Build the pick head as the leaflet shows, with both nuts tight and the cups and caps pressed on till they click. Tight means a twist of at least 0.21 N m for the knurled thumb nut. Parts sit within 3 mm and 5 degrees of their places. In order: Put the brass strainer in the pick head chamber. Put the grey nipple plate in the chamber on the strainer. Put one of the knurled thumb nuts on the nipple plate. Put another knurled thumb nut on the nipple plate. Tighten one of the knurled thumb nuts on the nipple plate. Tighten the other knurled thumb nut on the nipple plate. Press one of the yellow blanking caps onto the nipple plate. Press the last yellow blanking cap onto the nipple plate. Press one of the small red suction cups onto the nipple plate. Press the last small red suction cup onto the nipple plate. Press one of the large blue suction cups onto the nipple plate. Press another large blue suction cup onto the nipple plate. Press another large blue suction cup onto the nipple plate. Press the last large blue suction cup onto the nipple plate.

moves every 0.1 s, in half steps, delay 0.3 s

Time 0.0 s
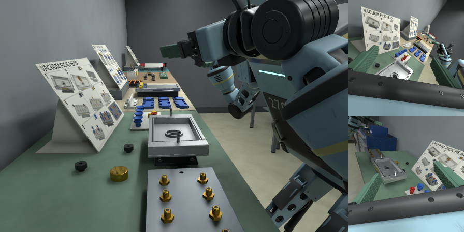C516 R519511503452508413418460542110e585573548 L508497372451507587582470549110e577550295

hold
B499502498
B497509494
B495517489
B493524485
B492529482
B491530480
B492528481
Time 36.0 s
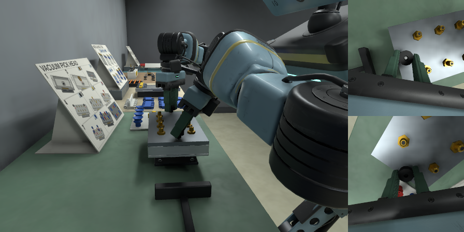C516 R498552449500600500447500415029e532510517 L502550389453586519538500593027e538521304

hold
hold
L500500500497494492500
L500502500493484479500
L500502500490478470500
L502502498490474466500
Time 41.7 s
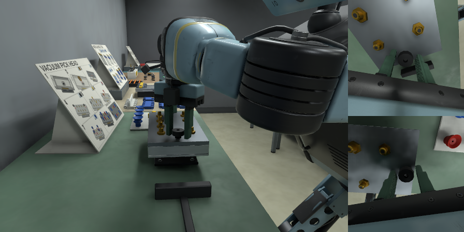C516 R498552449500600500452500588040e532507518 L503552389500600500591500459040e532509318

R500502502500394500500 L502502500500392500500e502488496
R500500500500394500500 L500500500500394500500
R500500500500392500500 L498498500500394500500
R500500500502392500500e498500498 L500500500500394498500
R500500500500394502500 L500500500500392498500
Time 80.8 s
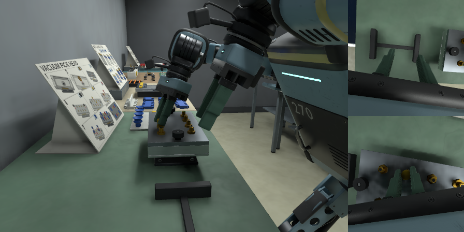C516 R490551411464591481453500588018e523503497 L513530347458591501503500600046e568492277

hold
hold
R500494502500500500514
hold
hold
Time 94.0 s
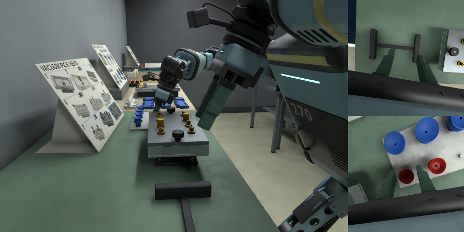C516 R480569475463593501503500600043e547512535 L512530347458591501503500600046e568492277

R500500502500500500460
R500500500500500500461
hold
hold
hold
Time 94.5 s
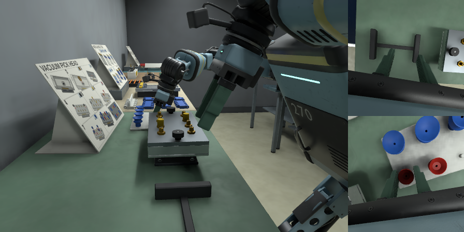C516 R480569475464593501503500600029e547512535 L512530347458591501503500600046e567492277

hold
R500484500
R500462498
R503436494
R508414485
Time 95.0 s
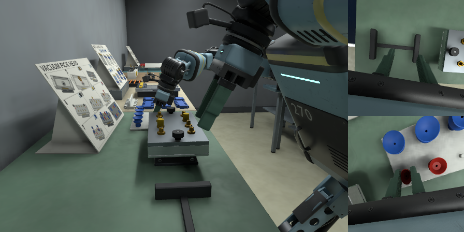C516 R480569475463593501503500600019e547512535 L512530347458591501503500600046e567492277

R516408468500498500500e490460485
R523414450500492500500e484458480
R531432429500480500500e477466473
R541454415500470498500e474472468
R545472405500468500500
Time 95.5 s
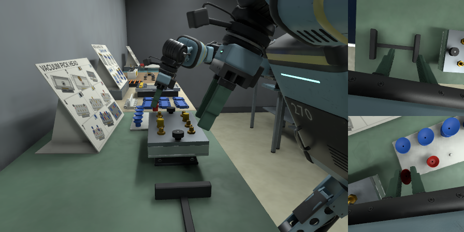C516 R482551471463593501502500600019e546506533 L512530347458591501503500600046e568492277

R547488399500470500500
R547496399500472500500
R547498399498472500500
R547498399498472498500e464480439
R549500400500472498500
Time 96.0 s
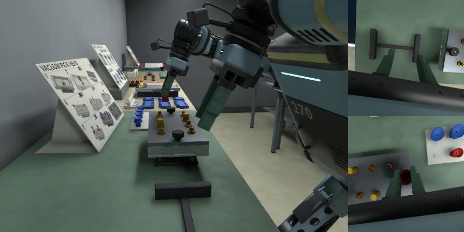C516 R493539448464593492478499597019e538498524 L512530347458591501503500600046e568492277

R547500405500472500500
R541504417498476500500
R528514443498484500500
R514522474
R505518493500498500500
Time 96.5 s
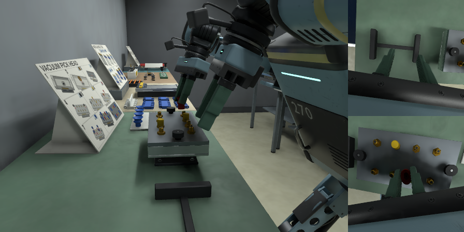C516 R506539420468593483453499588019e528494506 L512530347458591501503500600046e568492277

R500508498500498500500
hold
hold
R500504502
R500508502
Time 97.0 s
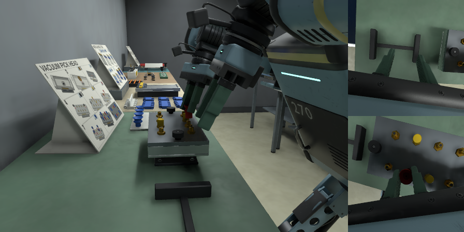C516 R510543412469593480446500584024e525496500 L512530347458591501503500600046e568492277

R500510502
R500510502
R500510500
R500512500
R500518500
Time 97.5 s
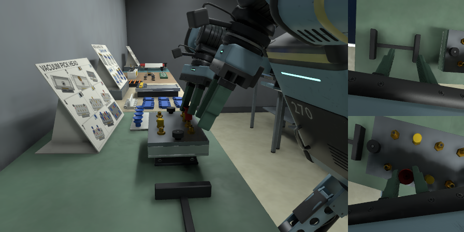C516 R510544413469593480446500584028e525497500 L512530347458591501503500600046e568492277

R500520500
R500520500
R500524500e500502500
R500524500e498506498
Re498508500
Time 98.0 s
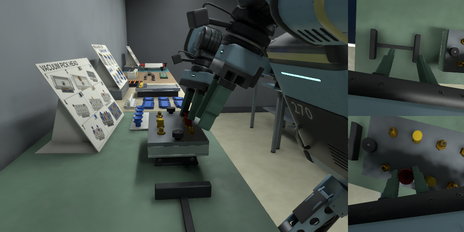C516 R510548413469593480446500584028e524499501 L512530347458591501503500600046e568492277

R500516502
R500506502
R500500500
R500494500
R500492500
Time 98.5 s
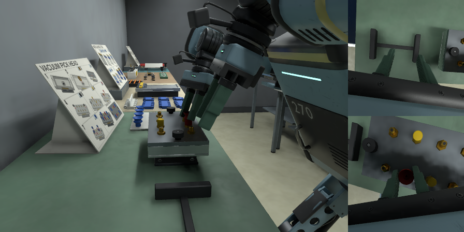C516 R510548412468593480446500584028e525498501 L513530347458591501503500600046e568492277

hold
hold
R500492500500500500511
hold
hold
hold
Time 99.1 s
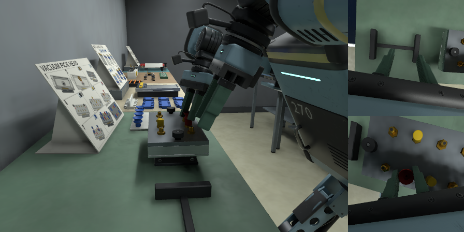C516 R510548412469593481446500584028e524498500 L512530347458591501503500600046e568492277

hold
hold
hold
R500484502
R497466506500502500504
R491454523500506500500
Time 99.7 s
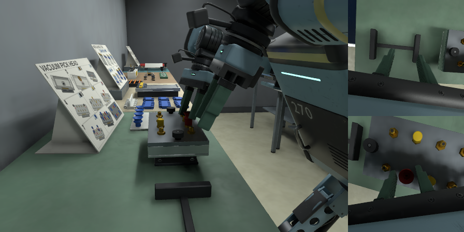C516 R510547412469593481446500584039e525497500 L512530347458591501503500600046e568492277

R480454548500512500500
R468476575500520500500
R462502592500526500500
R459514600500526500500
R459514600500526500500e543514570
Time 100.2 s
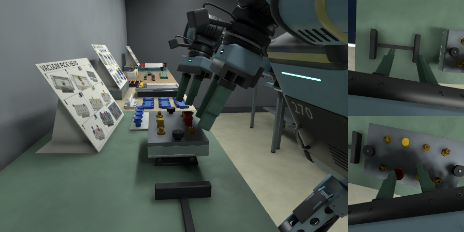C516 R506537420468593483452500588043e527494505 L512530347458591501503500600046e568492277

R459514600500528500500
R459514600500528500500
R459516600500526500500
R459516600502526500500
R459514600502528500500e539510539
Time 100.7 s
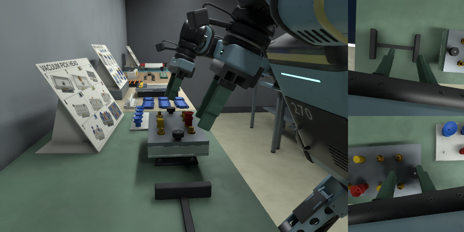C516 R495541447465593491476500597043e538498523 L512530347458591501503500600046e568492277

R461514600500528502500
R461518598500528502500
R462528594502526500500
R468546575502520500500
R479562552500514500500
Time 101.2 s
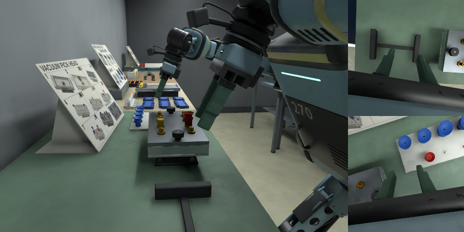C516 R484545475463593500502500600043e549503535 L512530347458591501503500600046e568492277

R490556529
R497538510
R500520500
hold
hold
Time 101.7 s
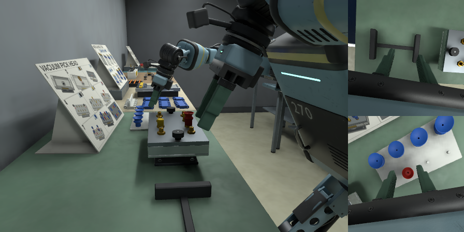C516 R478558490464593505515500599043e554509540 L512530347458591501503500600046e568492277

hold
R500510500
R502522500
R502532500e500502500
R500536500
R500532500
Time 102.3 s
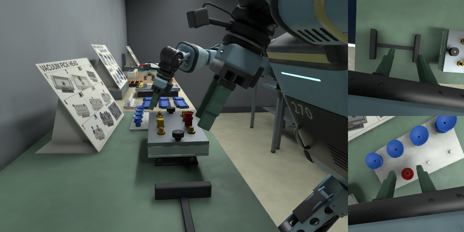C516 R478560490464593506515500599043e554511540 L512530347458591501503500600046e568492277

R500526500
R500514500
hold
hold
R500500500500500500460
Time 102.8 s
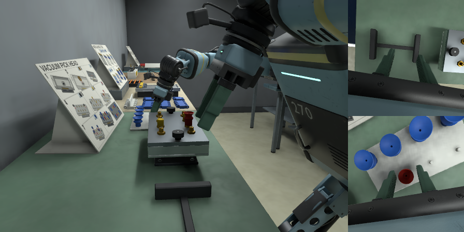C516 R478569490464593506515500599043e554512540 L512530347458591501503500600046e568492277

R500500500500500500460
R500500500500500500461
hold
hold
hold
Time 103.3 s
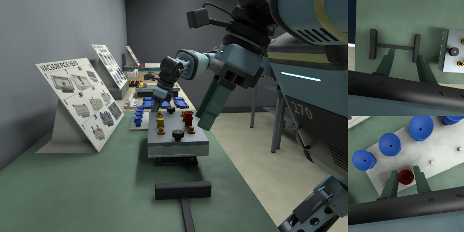C516 R478569490464593505515500599029e554513540 L512530347458591501503500600046e568492277

hold
hold
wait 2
R500484500
R500466498
R501442490
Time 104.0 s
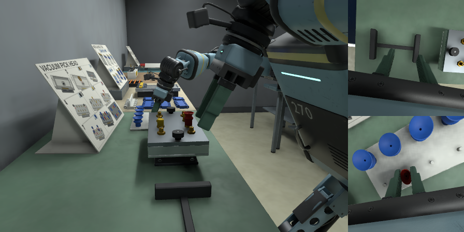C516 R478569490464593506515500599019e554513540 L512530347458591501503500600046e568492277

R503426476
R509428449500490500500
R512440423500478500500e469472476
R514456409502474500500e464474467
R515468403500476500500e459474460
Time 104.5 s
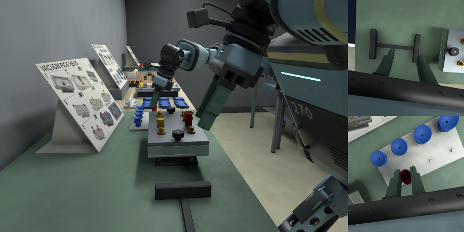C516 R479555486463593505514500599019e553509539 L512530347458591501503500600046e568492277

R515474399500476500500
R513472399500476500500
R515474399498476500500
R515472399498476500500
R517472399500476500500e461474441
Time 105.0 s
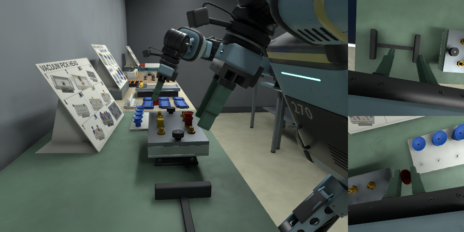C516 R483545460463593497491499600019e543502530 L512530347458591501503500600046e568492277

R515474403500476500500
R514488411500478500500
R512506425498482500500
R508522455498488500500
R502528482
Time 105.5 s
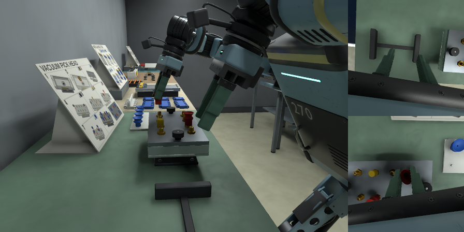C516 R487538433465593489468499595019e531497513 L512530347458591501503500600046e568492277

R501518496
R500506500
hold
hold
R500506500
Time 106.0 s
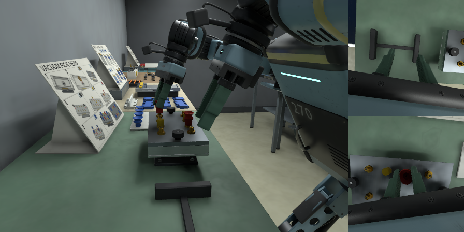C516 R488542424466593486462500592023e527499506 L512530348458591501503500600046e568492277

R500510500
R500512500
R500510500
R500510500
R500512500
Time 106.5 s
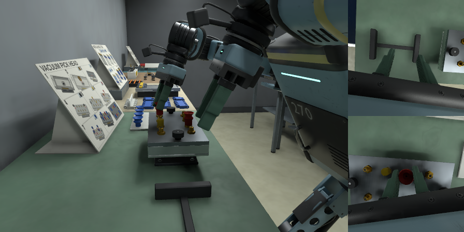C516 R488544424466593486462500592027e527499506 L512530347458591501503500600046e568492277

R500518500
R500526500
R500522500
R500524500
R500526500
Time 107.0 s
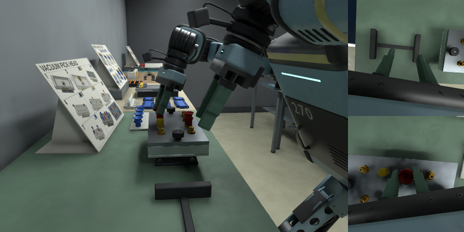C516 R488548424466593486462500592028e527501507 L513530347458591501503500600046e568492277

hold
R500516502
R500508502e498496498
R500500502e502488498
R500494502e500494498
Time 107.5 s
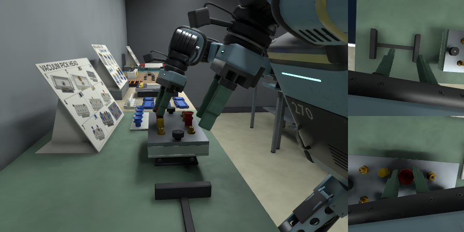C516 R488548424464592485462500592028e527502507 L513530347458591501503500600046e568492277

R500492502
R500492502500500500500
hold
hold
R500492502500500500511
hold
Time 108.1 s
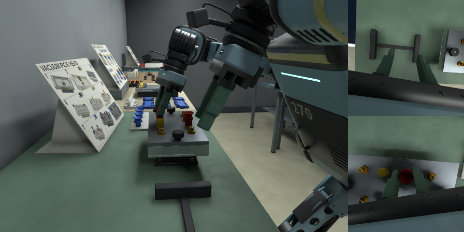C516 R488548424466593486462500592028e527501507 L512530347458591501503500600046e568492277

hold
hold
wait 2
R500482500
R498466504500502502512
R484462526500506502500
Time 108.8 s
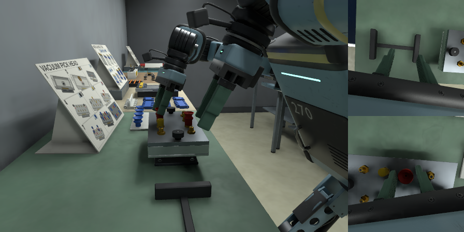C516 R488547424466593486462500592039e527500507 L512530347458591501503500600046e568492277

R471470555500512500500
R462498578500518500500
R454524591500522502500e528516552
R451538595500524502500e530520552
R451538595500524502500e527520544
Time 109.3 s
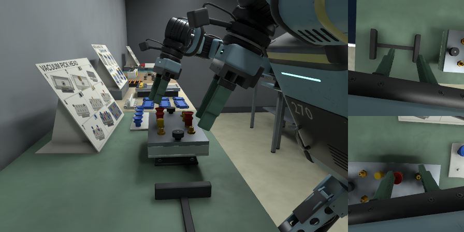C516 R484539433464593488468500595051e529498510 L512530347458591501503500600046e568492277

R451540595500522502500
R454538593500522502500
R456538589502522502500
R459536579502520502500
R473536551500512502500
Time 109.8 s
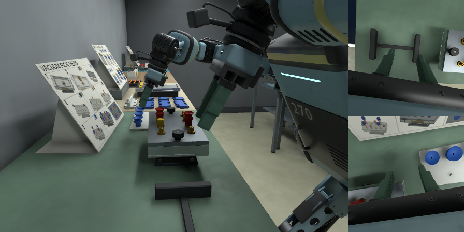C516 R471550459461592496489500599051e536504523 L512530347458591501503500600046e568492277

R487532524
R497518506
hold
R500500500
R500500500500502500500
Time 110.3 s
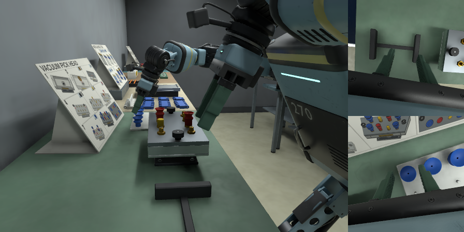C516 R463559473460592500501500600051e540509528 L512530347458591501503500600046e568492277

hold
hold
R502512500
R502524502
R500532502
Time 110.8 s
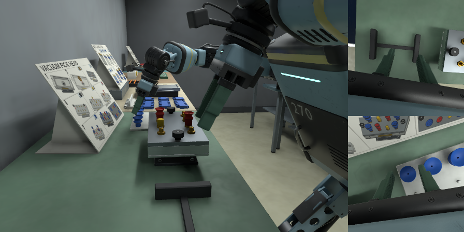C516 R463559473460592501502500600051e540510528 L512530347458591501503500600046e568492277

R500536500e500506500
R500534500
R500526500
R502516500
hold
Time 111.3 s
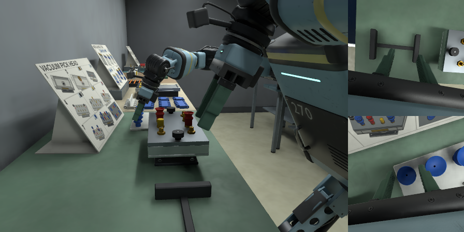C516 R463567474460592501502500600051e540512528 L512530347458591501503500600046e568492277

hold
R500498500500500500460
R500500500500500500460
R500500500500500500460
R500500500500500500490
R500500500500500500490
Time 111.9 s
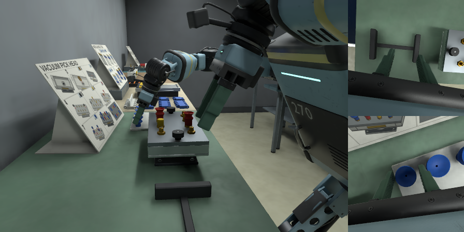C516 R464569473460592501502500600047e540513528 L512530347458591501503500600046e568492277

R500500500500500500490
R500500500500500500490
R500500500500500500490
R500500500500500500490
R500500500500500500490
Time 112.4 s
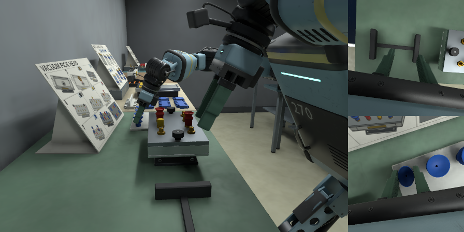C516 R464569473460592501502500600029e540513528 L512530347458591501503500600046e568492277

R500500500500500500490
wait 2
R500484500
R500462500
R503434494
R508414485
R518406470500498500500
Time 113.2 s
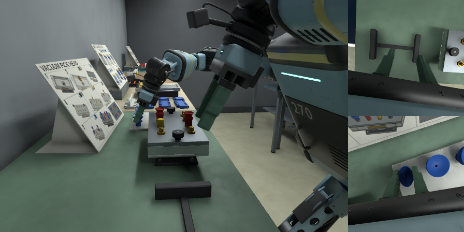C516 R464568473460592501502500600026e540512528 L512530347458591501503500600046e568492277

R530410455500492500500e494458487 Le500500500
R540424437500482500500e494460485
R549442422500474500500e488472480
R554462412500472500500e483478474
R557476407500472500500e480482469
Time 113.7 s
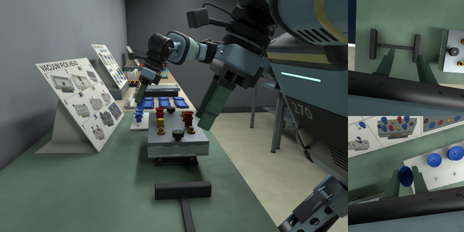C516 R468546467459591500499500600026e539504526 L512530347458591501503500600046e568492277

R558486407500474498500e477482463
R558486407500474498500
R559488405500474500500
R559490405498476500500
R558488407498476500500
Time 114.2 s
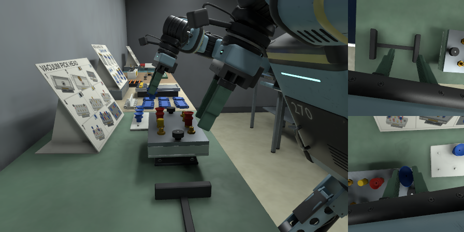C516 R482535443461591490474499597026e535497519 L512530347458591501503500600046e568492277

R560488407500474500500e477476441
R561490405500474500500
R558498409500474500500
R550524422498478500500
R538548440498484498500
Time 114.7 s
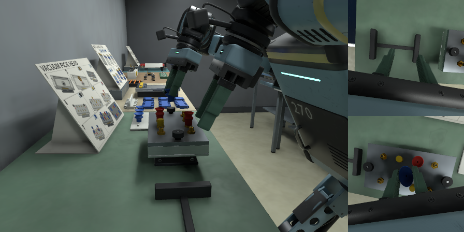C516 R499532417464591481452499588026e527492504 L512530347458591501503500600046e568492277

R520552468
R507540489500498500500
R502520498
R500506500500500500490
R500500500500500500490
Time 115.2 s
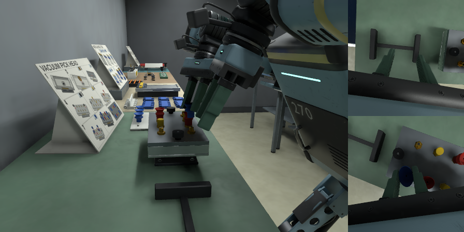C516 R511540399469592475438500578026e522494490 L512530347458591501503500600046e568492277

R500500502500500500490
R500500502500500500490
R498500500500500500490
R500500500500500500490
R500500500500500500490
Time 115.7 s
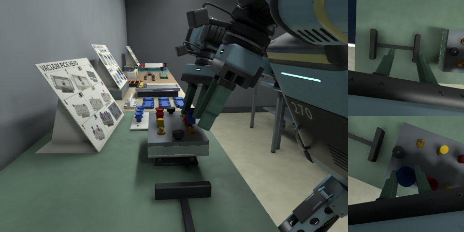C516 R511542399469592475438500578035e522496489 L512530347458591501503500600046e568492277

R500500500500500500490
hold
R500504500
R500508502
R500510502
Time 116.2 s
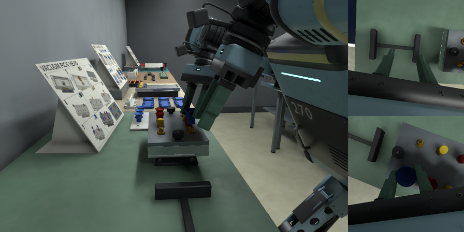C516 R511542399469592475438500578038e522496489 L512530347458591501503500600046e568492277

R500510500
R500512500
R502514500
R500516500
R498522500e500502502
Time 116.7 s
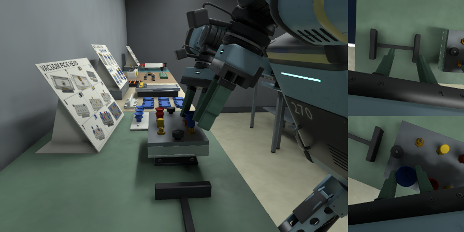C516 R511545399469592475437500578038e521497490 L512530347458591501503500600046e568492277

R500522500e498506500
R500524500e498510500
R500526500e498508500
R500522502e498510502
R500516502e498510502
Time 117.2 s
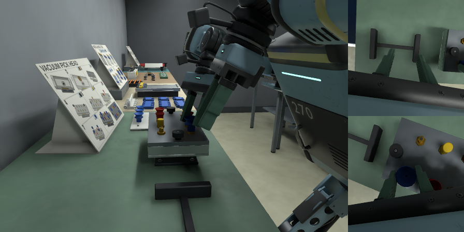C516 R511548399467591474438500578038e521498490 L513529347457590501503500600046e568492277

R500506502
R500498502
R500492500
hold
hold
